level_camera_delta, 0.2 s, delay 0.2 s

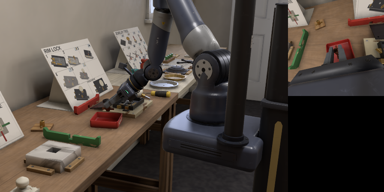R -131 423 1370, -76 64 7, 9 -1 100, 17. Base. Camera 1266, 1 27 96, 100 -2 0

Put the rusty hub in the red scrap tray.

R497533500499500500483
